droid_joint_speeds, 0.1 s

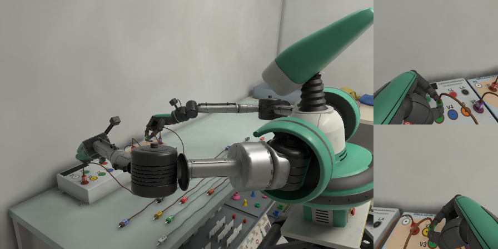R joints 87 35 -79 74 57 -32 72, 739 -73 916, 25 61 -76, 97 -19 16, 2, tips 15 35 124, 16 58 126, 7 45 62, -10 43 56, -22 42 51. L joints 107 53 -108 78 110 -22 29, 706 221 931, 18 -59 -79, -98 -9 -16, 1, tips 15 -35 124, 16 -58 126, 6 -45 63, -10 -43 56, -22 -41 51. Torso joints 193. Base. Camera -109 858 1419, 54 -77 -34, -82 -58 2

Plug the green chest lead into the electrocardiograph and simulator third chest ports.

[0.07, -0.17, -0.05, -0.24, 0.14, -0.27, -0.11, 1.00, 0.000, 0.000, 0.000, 0.000, 0.000, 0.000, 0.000, 0.000, 0.000, 0.000, 0.000, 0.000, 0.000, 0.000, 0.000, -0.12, -0.18, 0.10, -0.32, 0.19, -0.33, -0.10, 1.00, 0.000, 0.000, 0.000, 0.000, 0.000, 0.000, 0.000, 0.000, 0.000, 0.000, 0.000, 0.000, 0.000, 0.000, 0.000, -0.001, 0.000, 0.000, 0.00]
